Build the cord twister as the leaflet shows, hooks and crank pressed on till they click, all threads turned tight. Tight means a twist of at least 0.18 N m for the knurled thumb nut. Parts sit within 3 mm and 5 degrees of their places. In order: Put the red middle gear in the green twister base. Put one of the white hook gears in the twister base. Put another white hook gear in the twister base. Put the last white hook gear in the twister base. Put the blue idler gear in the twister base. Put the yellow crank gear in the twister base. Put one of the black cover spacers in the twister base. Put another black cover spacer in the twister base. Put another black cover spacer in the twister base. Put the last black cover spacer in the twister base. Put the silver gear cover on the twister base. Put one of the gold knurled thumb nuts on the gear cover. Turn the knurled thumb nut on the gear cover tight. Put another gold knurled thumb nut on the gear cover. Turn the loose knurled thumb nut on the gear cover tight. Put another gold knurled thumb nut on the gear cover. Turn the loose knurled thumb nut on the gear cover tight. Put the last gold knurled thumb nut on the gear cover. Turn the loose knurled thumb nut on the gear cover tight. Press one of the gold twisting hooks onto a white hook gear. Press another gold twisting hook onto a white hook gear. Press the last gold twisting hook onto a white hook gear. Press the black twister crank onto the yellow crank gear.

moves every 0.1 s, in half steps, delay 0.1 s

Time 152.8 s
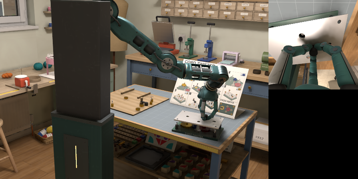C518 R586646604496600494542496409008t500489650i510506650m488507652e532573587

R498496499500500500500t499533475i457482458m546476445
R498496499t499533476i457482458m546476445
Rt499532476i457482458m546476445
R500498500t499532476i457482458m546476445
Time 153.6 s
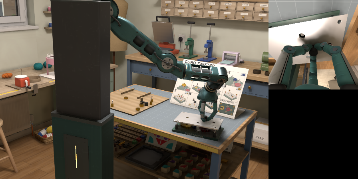C518 R586648604496600494542496409008t500489650i510506650m488507652e532573587

R500506500t499532476i457483458m546476444
R499506498t499532477i457483458m546476444
R499508498t499532477i457483458m546476444
R500508500t499532477i457483458m546476444
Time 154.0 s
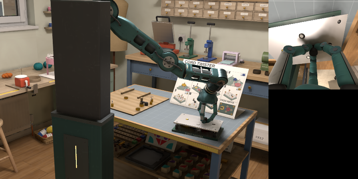C518 R586650604496600494542496409008t500489650i510506650m488507652e533572587

R498508501t499531478i457483459m546476444
R498506501t499531478i457483459m546476444
R498504501t499531478i457483459m546476444
Rt499531478i457483459m546476444
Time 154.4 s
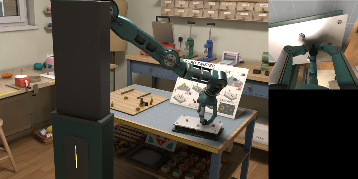C518 R586653604496600494542496409008t500489650i510506650m488507652e535569587

Rt499531478i456483459m546476444
Rt499531478i456483459m546476443
Rt499531478i456484459m546476443
R498502499t499518489i471489480m533484473
Rt500502499i497499499m504498499
Rt500499500i501500500m499500500
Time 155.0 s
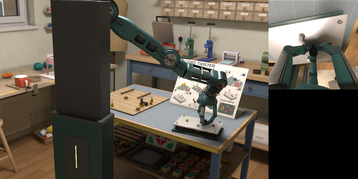C518 R586653604496600494542496409009t500488650i511506650m488507652e535569587

Rt500499500
Rt500498500i501501500m499501500
Rt500498500i502501500m499501500
R498502499t500490501i509505501m492505500
Rt500485502i512507502m489506500
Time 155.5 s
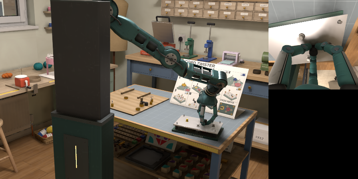C518 R586653604496600494542496409014t500485650i513508651m485508652e535569587

Rt500483502i513508502m489506500
Rt500486502i511507502m496503500
R501498502501500498500t500489502i509505501
R500482500509500495500t500496501i502501501
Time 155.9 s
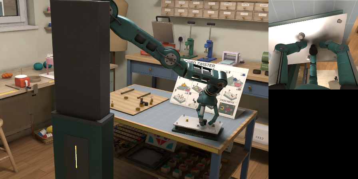C518 R586652604496600494542496409040t500471651i523513652m475514652e535569587

R493462504513502494500t500515495i481489492m517490492
R479440513507504496500t500533486i462478477m534480478
R459438529501506498500t500498501i502501501m498501501
R437456548500508500500t500491505i513508507
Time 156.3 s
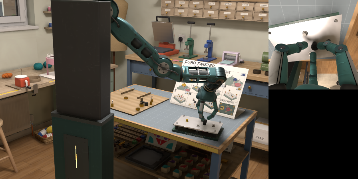C518 R583643606500600500540500408000t500488645i506504643m494503643e523583587

R421478564499510502500m483510509
R416492567499510502500
R416498567500510500500
R417500565502508499500
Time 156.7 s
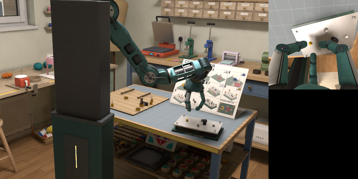C518 R566638619500600500534500406036t500473652i523513652m477513652e506594591

R417500565501506502500
R417500565501506502500
R418500567
R420500566
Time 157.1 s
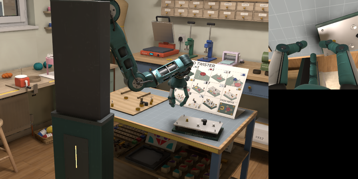C518 R550638632500600500529500404037t500473652i523513652m477513652e496599594

R419500564500502500500
R417500565
R417500565
R419502564
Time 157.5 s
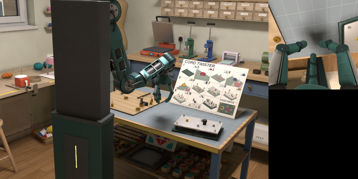C518 R530638648500600499528499404037t500473652i523513652m477513652e482603596

R420504566
R418508567502498501500
R424514561
R436528549
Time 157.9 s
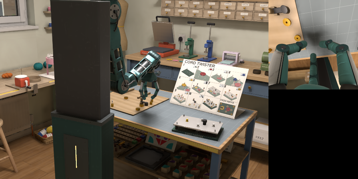C518 R511639662500600500529500404037t500473652i523513652m477513652e476603598

R454536535
R475534520
R492526509
hold
